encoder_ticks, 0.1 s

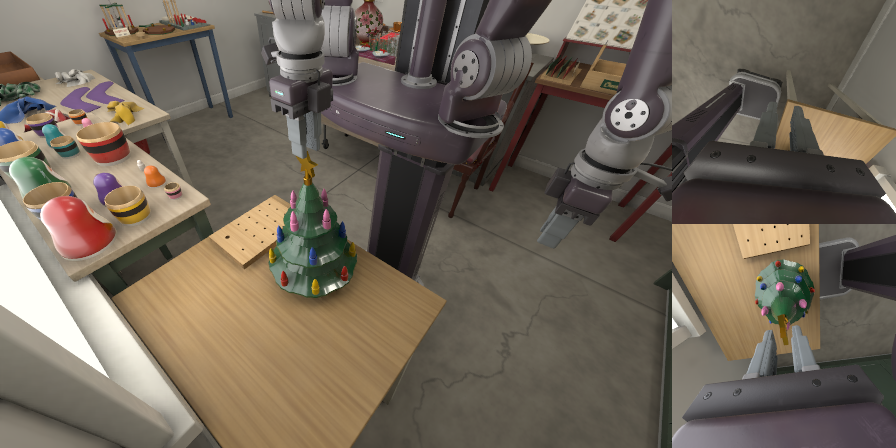R joints -33 1 35 94 0 49 -58, 359 9 1147, 1 0 -100, -100 -2 -1, 24. L joints 64 11 22 131 0 17 -148, 171 417 1050, 0 -1 -100, 99 11 -1, 22. Torso joints 830. Base. Camera 695 363 1429, -55 -46 -70, -65 76 1
1668,2065,2445,3116,2046,2611,1391,24,2778,2172,2293,3539,2053,2243,359,22,830,0,0,2048

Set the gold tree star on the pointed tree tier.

1686,2020,2410,3127,2047,2679,1373,24,2778,2171,2293,3540,2053,2242,360,22,830,0,0,2048
